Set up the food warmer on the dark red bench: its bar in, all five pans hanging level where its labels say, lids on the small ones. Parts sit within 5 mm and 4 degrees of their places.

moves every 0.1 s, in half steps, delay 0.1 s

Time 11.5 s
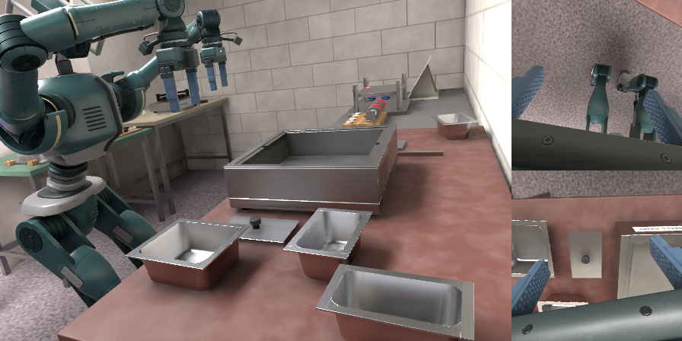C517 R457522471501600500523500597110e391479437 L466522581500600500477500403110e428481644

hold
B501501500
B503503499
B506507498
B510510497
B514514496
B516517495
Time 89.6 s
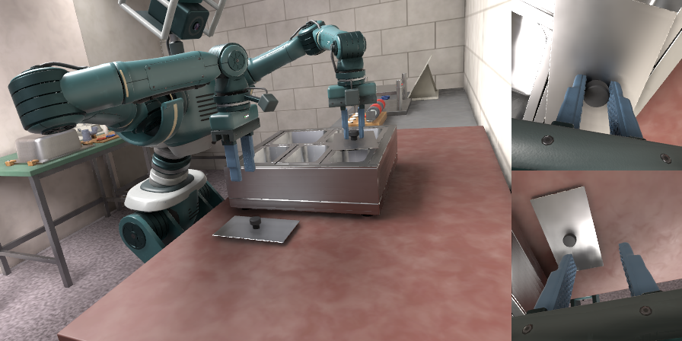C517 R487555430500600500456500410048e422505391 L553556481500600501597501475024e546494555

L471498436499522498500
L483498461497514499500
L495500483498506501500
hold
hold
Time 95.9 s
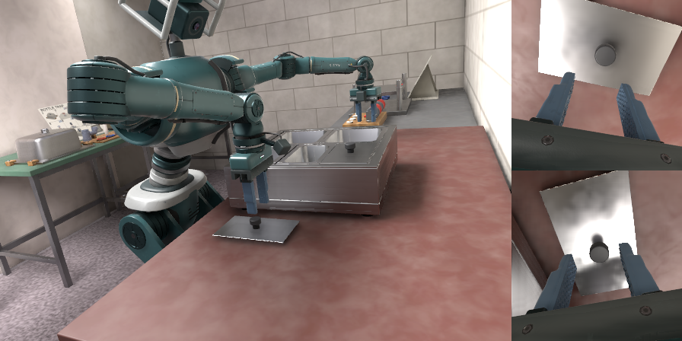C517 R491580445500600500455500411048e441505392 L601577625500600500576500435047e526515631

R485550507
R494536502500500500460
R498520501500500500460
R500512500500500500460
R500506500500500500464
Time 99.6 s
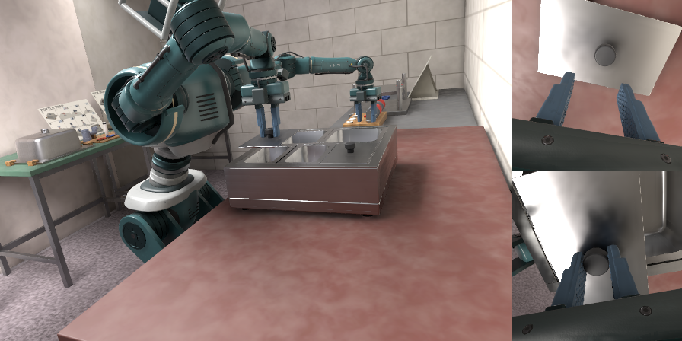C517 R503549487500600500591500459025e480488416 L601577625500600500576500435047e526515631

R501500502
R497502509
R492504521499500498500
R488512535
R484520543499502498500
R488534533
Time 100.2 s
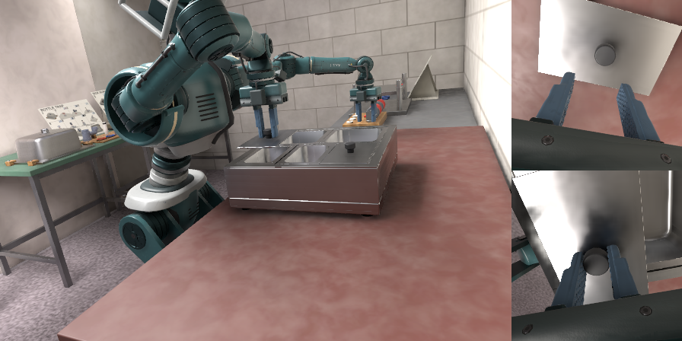C517 R501551493501600499591499459025e484487422 L601577625500600500576500435047e526515631

R494542514
R497538503
R500528500
R500518500
R500512500500500500519
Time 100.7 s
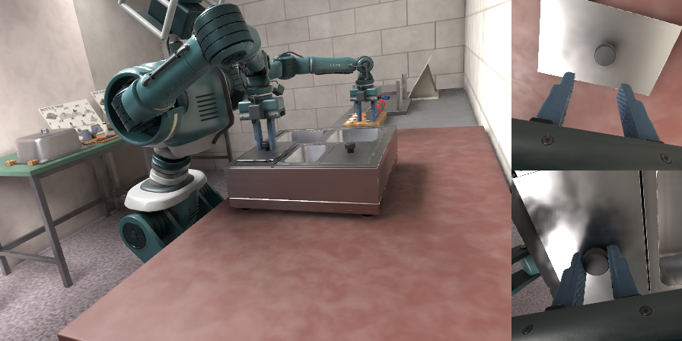C517 R500561496501600499591499458025e488490424 L601577625500600500576500435047e526515631

hold
hold
hold
hold
hold
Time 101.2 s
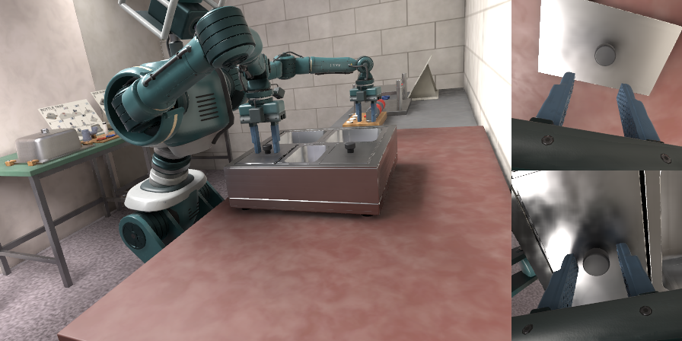C517 R500562496501600499591499458044e488491424 L601577625500600500576500435047e526515631

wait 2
L508508506
L516518512
L521536514502502499500
L524550516
L516544510
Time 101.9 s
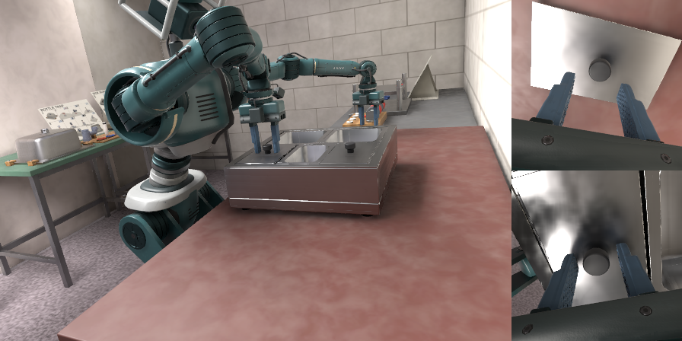C517 R500562496501600499591499458044e488491424 L605583628500600500575500434047e530516628

L505532503500500500460
L501520502499500498460
L500512500500500500460
L500506500500500500500
hold
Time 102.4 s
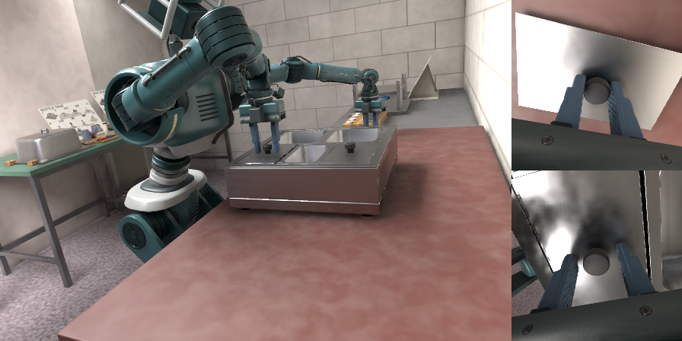C517 R500562496501600499591499458044e488491424 L606589628500600500575500434025e533519625

hold
R500486500 L500492500
R499468498 L499478496
R499456484 L490458482500504500500
R494456462500500500536e460480467 L479446460500508500500
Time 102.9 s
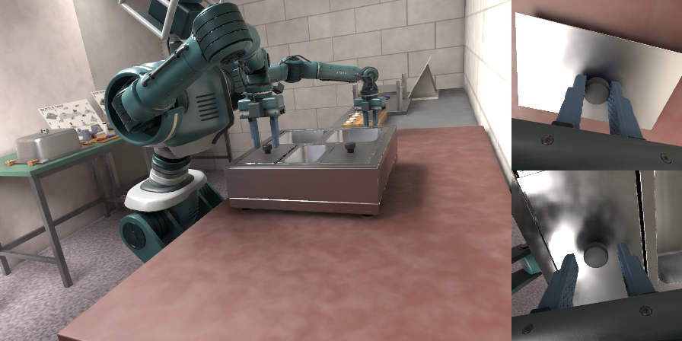C517 R500557495501600499591499458044e487489423 L606586628500600500575500434024e532518625

R488470430 L465446436500516500500
R483484400 L452452416500524500500
R480492383 L447454406498526501500e475484521
R478492379 L446452404499526503500e481488514
R480492378 L446454404499526503500e493492504
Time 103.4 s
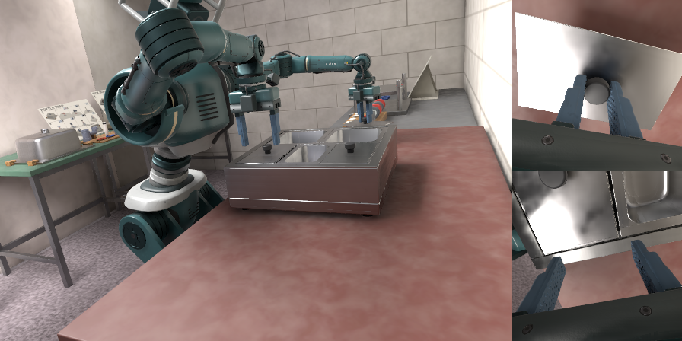C517 R496551471501600500591499458078e468491405 L594572607501600500561500421024e524514633

R480492376 L446456404499528503500
R479492374499500503500 L446454402500528500500
R480490376e391542474 L446452402500528500500
R482492384e403532487 L446454402499528503500
R484494398 L446458402499526503500
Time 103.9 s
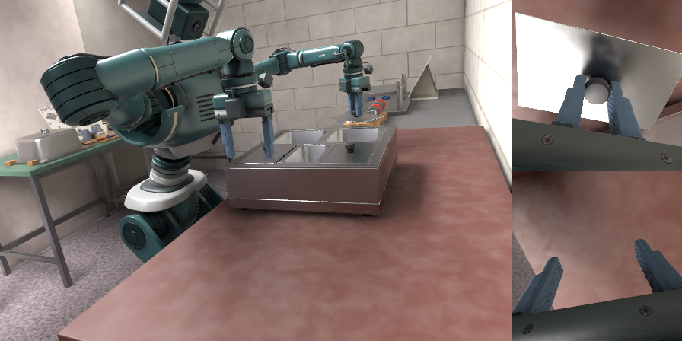C517 R490548438500600500591500458080e435503391 L579560581501600501539500408024e524511633

R488496424 L443462399499526503500
R493496452 L443468399499528503500
R497498478 L443476399498528501500
R500500494 L442482397498528501500e537462444
R502500499500500500500 L441488395499528503500
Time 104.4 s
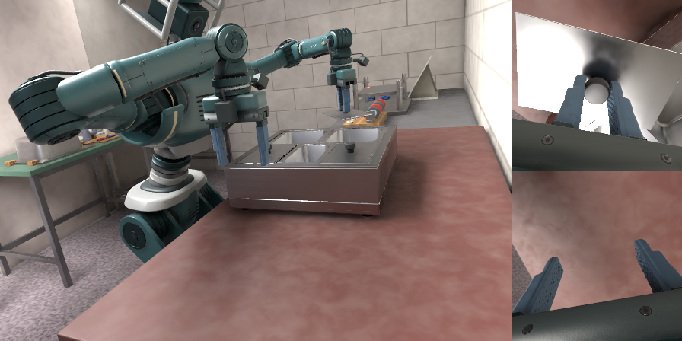C517 R488547424500600500591500458080e422508391 L564551554501600501514501401024e532504623

L441492395501528502500
L441498395498526501500
L439500395498526501500e535472413
L439500394498528501500e530470404
L441498395498528501500e524474398
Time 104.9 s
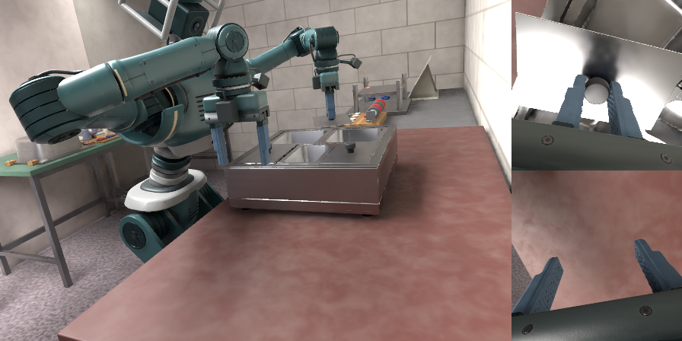C517 R488547424500600500591500458080e422508391 L547550526500600501488501401024e542495602

L441498395498526501500
L442498397498526501500
L444500402498526501500
L452500416498522501500
L467500441500514500500
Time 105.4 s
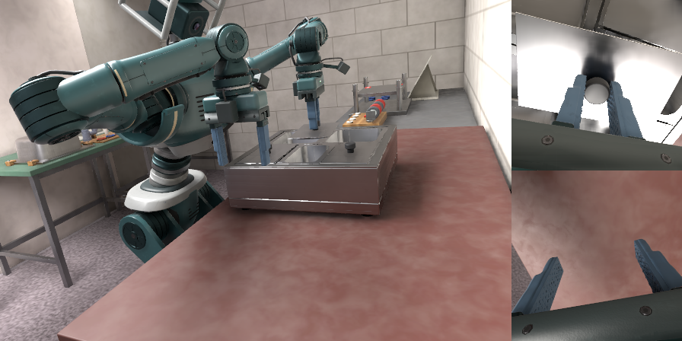C517 R488547423500600500591500458080e422508391 L532550498501600501464501407024e547491573

L480500464500510500500e494494460
L491500484e495492485
L498498494
hold
hold
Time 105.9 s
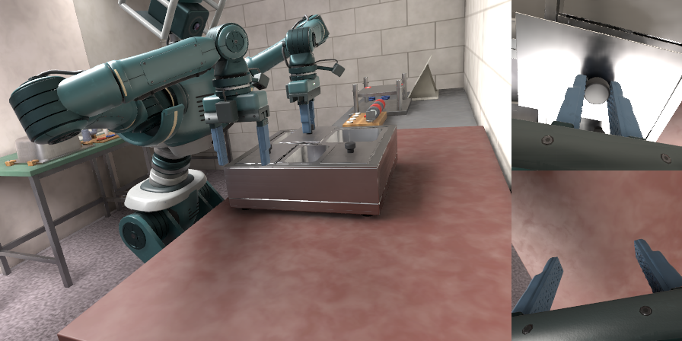C517 R488547424500600500591500458080e422508391 L528550491501600501458501409024e546489563

L495502491
L490506482
L486516471
L485526467499500498500
L491530478
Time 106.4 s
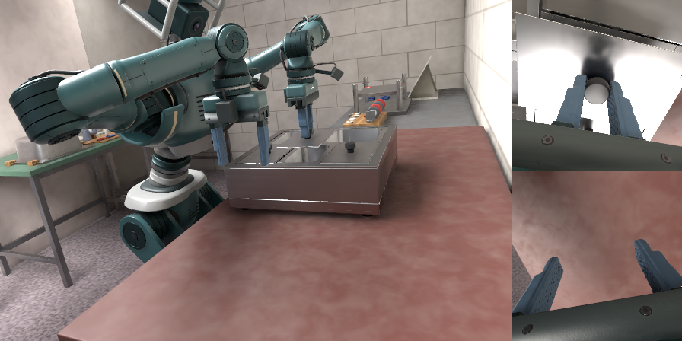C517 R488547424500600500591500458080e422508391 L526553487501600501458502409024e546490559

L496528493
R500500500 L498526501
L500522500
L500516500
L500512500500500500519
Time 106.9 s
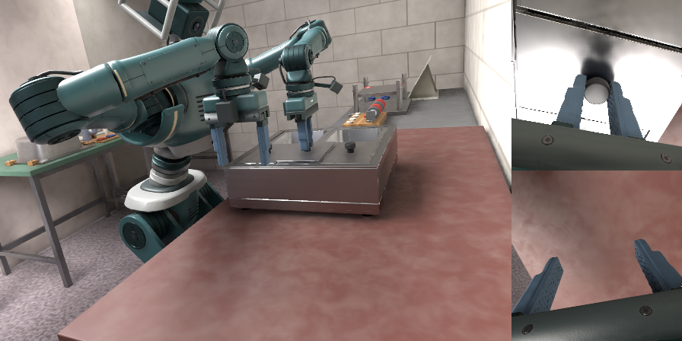C517 R488547423500600500591500458080e422508391 L525560485502600501458502409024e546494555

hold
hold
hold
hold
hold
L500484500
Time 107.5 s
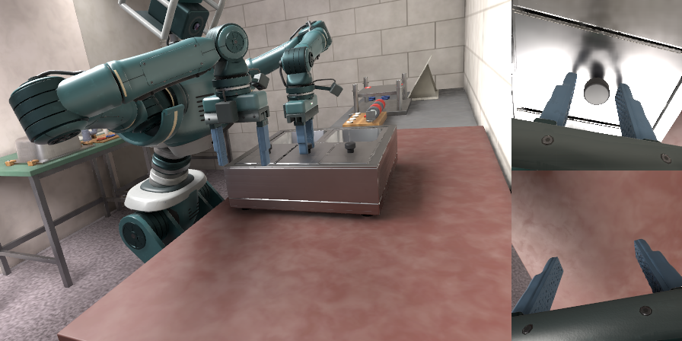C517 R488547423500600500591500458080e422508391 L525561485502600501458502409043e546494555

L501468502
L498450507500510500500
L494440514500522500536
L491440526500538500500
L489446533501550502500e498482534
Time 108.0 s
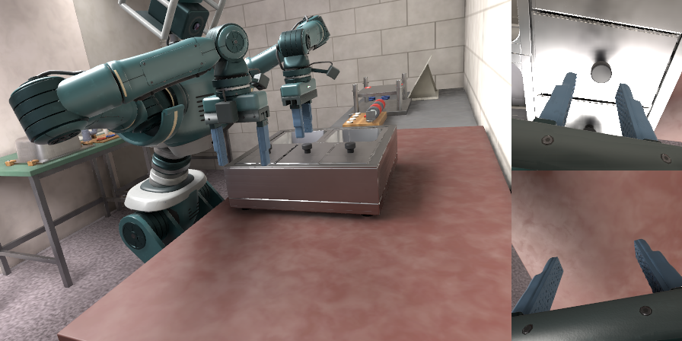C517 R488547423500600500591500458080e422508391 L524549487502600501448501415049e545490557

L486448536501556502500e498484534
L487450538501558502500e500490534
L487450538501558502500
L486452536501556502500
L488462529500546500500
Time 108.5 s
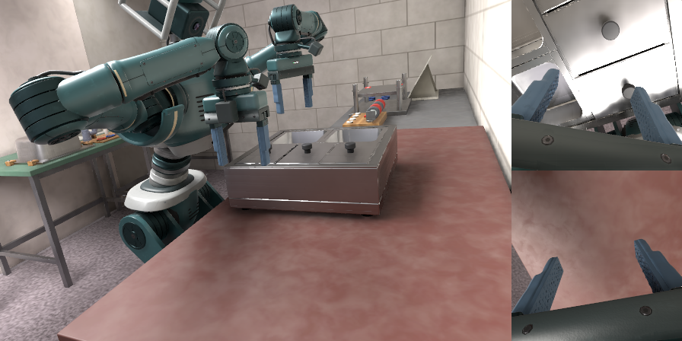C517 R488547423500600500591500458080e422509391 L520534498500600500409500458079e545487568

L492472521500534500500
L495486512501518502500
L499496504
hold
hold
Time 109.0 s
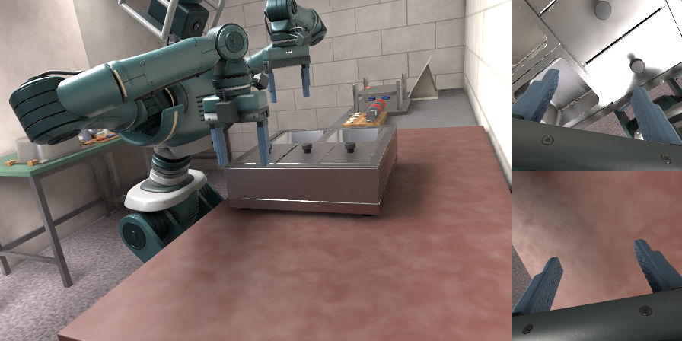C517 R488547423500600500591500458080e422509391 L519530501500600500404500474079e546487571

hold
hold
hold
hold
hold
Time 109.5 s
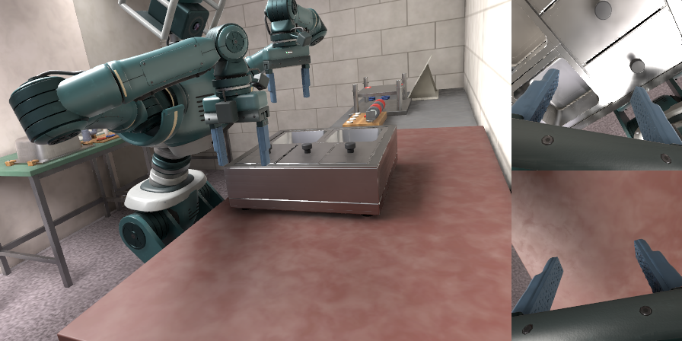C517 R488547423500600500591500458080e422509391 L519530501500600500404500473079e546487571

hold
hold
hold
hold
hold
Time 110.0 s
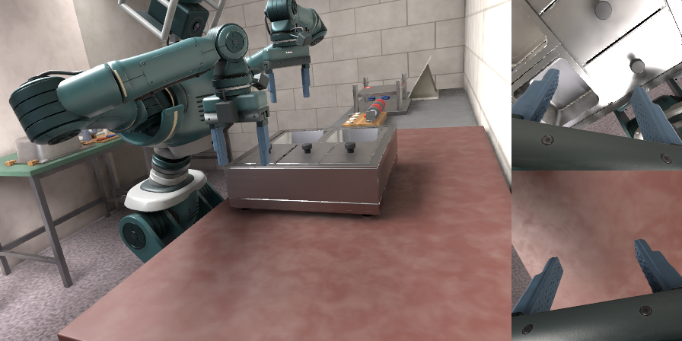C517 R488547423500600500591500458080e422509391 L519530501500600500404500473079e546487571

done
